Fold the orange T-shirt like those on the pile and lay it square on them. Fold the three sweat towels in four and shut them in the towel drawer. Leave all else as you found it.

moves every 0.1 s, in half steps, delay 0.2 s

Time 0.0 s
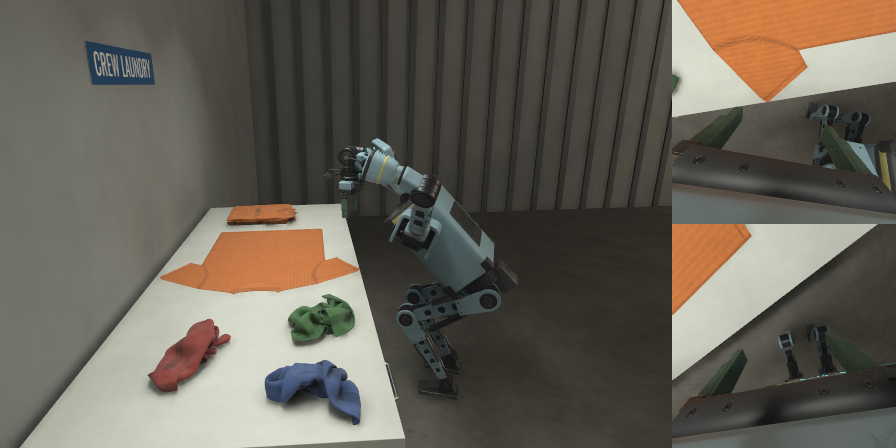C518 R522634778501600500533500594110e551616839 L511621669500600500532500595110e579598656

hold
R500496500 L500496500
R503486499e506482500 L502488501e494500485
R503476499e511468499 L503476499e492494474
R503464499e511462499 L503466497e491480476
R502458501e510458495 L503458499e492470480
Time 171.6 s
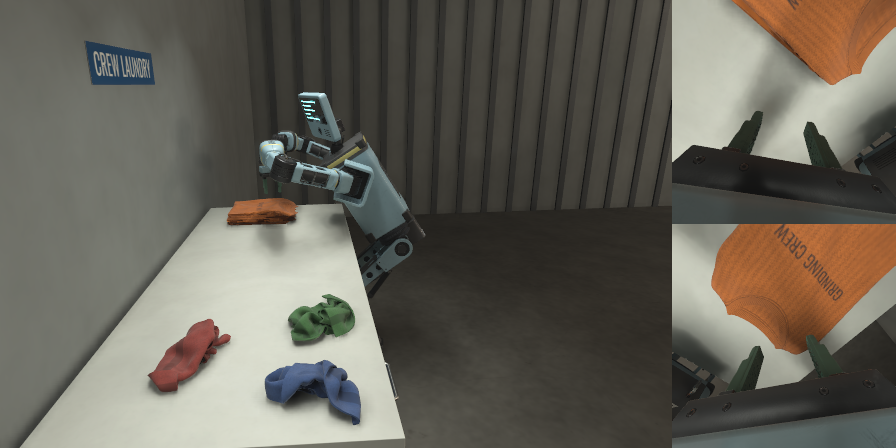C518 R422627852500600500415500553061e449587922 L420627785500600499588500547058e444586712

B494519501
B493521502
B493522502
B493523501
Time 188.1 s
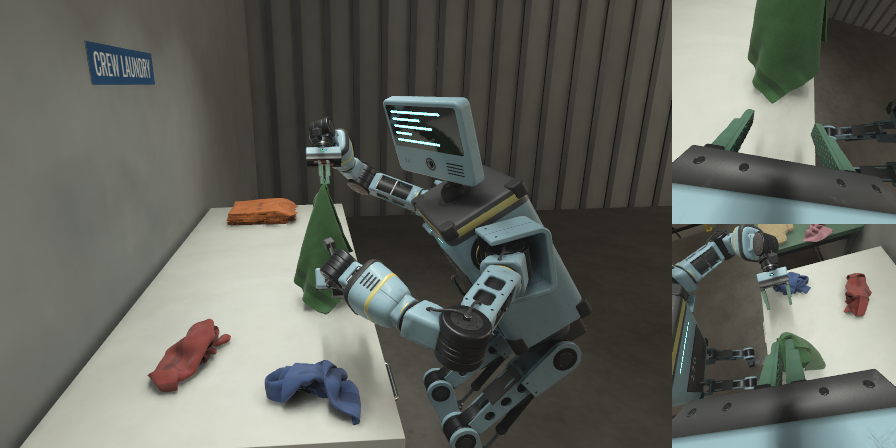C518 R489577593505571429400500494007e523590676 L498635533495558582600500506080e558619440

hold
hold
hold
hold
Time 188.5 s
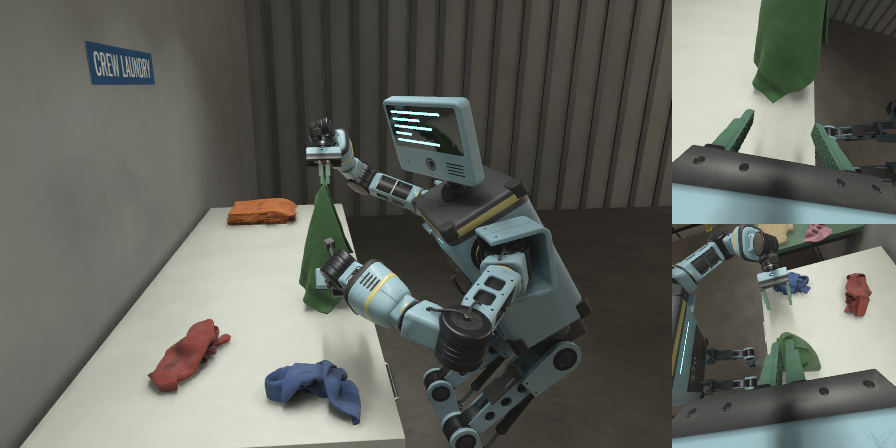C518 R490577593505571429400500494007e523590676 L498635533495558582600500506080e558619440

hold
hold
hold
hold
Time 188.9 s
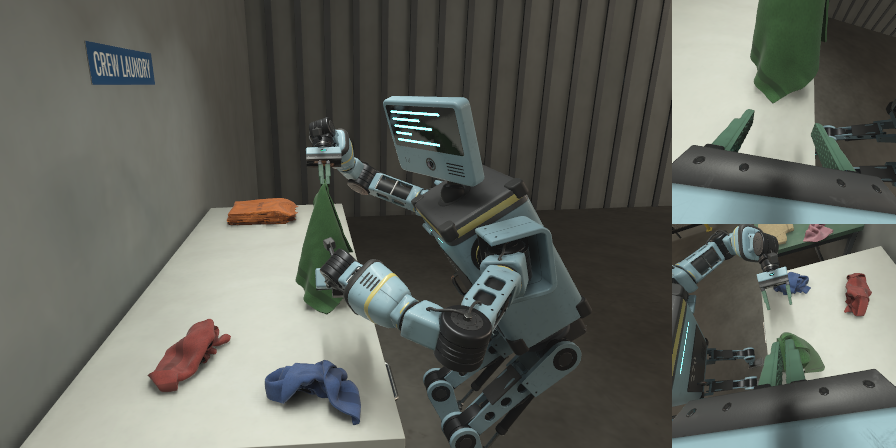C518 R490577593505571429400500494007e523590676 L498635533495558582600500506080e558619440

hold
hold
hold
hold
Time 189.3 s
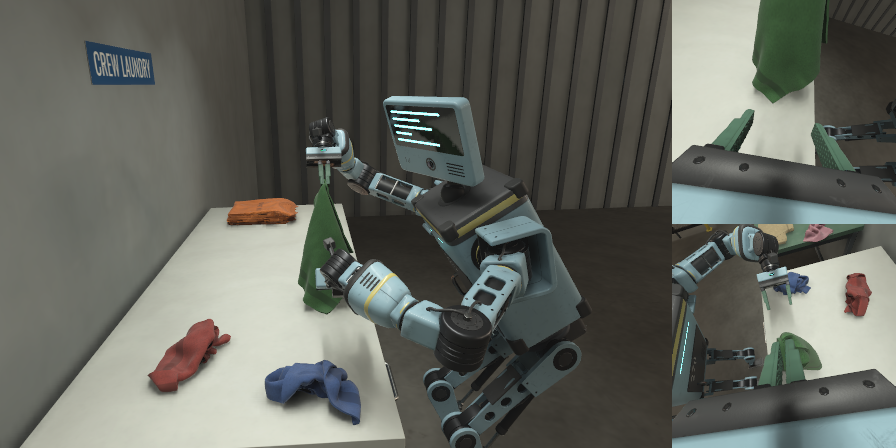C518 R490577593505571429400500494007e523590676 L498635533495558582600500506080e558619440

hold
hold
hold
hold
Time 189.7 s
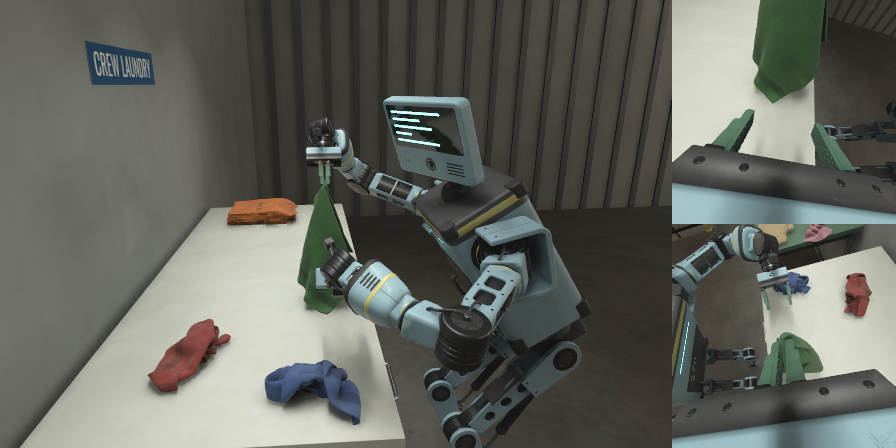C518 R490577593505571429400500494007e523590676 L498635533495558582600500506080e558619440

hold
hold
hold
hold
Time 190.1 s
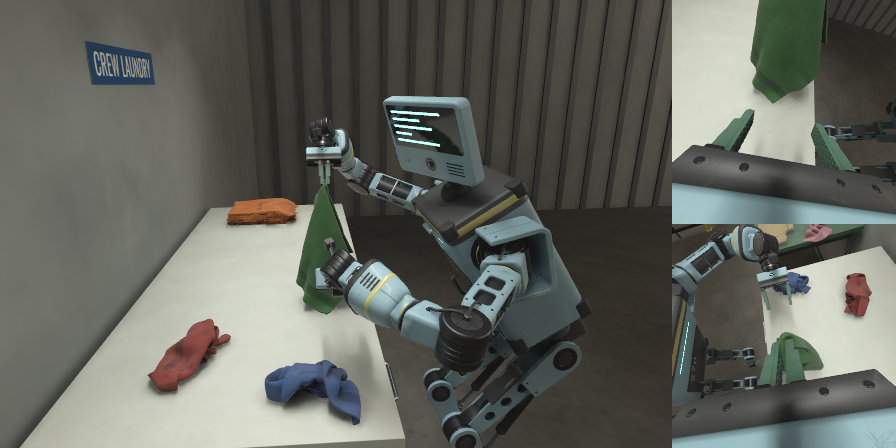C518 R490577593505571429400500494007e523590676 L498635533495558582600500506080e558619440

hold
hold
hold
hold
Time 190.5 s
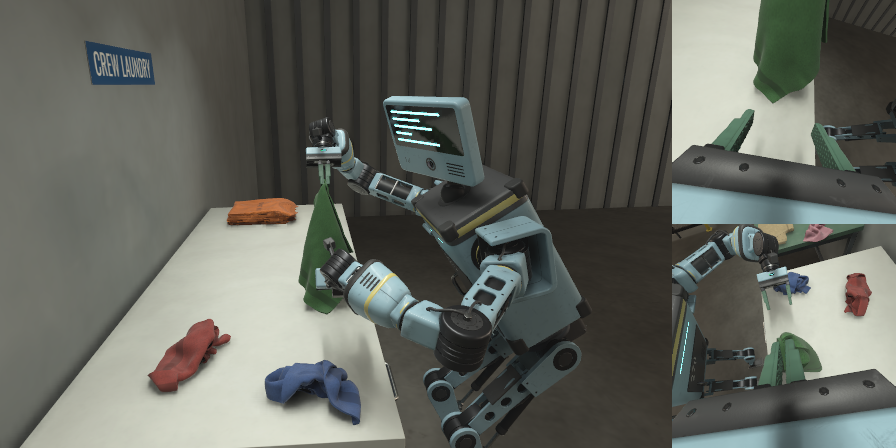C518 R490577593505571429400500494007e523590676 L498635533495558582600500506080e558619440

hold
hold
hold
hold
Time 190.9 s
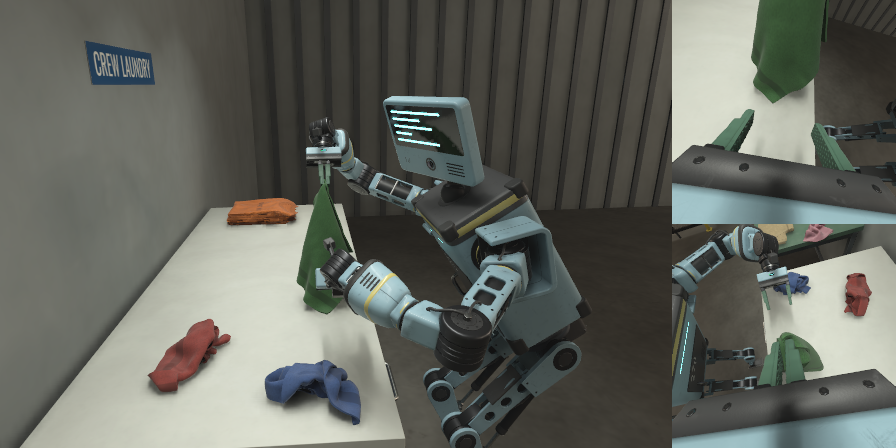C518 R490577593505571429400500494007e523590676 L498635533495558582600500506080e558619440

hold
hold
hold
hold
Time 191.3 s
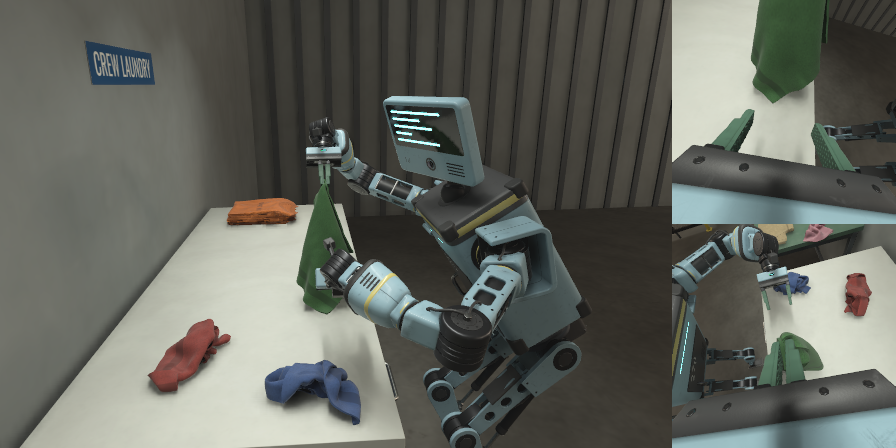C518 R490577593505571429400500494007e523590676 L498635533495558582600500506080e558619440

hold
hold
hold
hold
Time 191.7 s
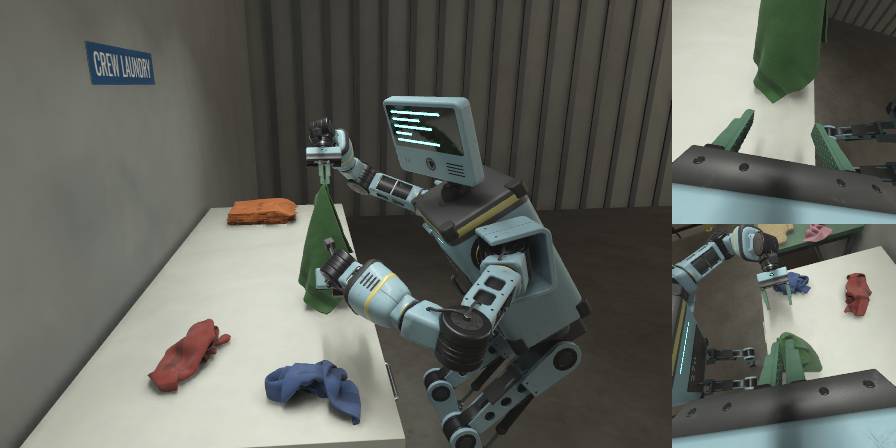C518 R490577593505571429400500494007e523590676 L498635533495558582600500506080e558619440

hold
hold
hold
hold
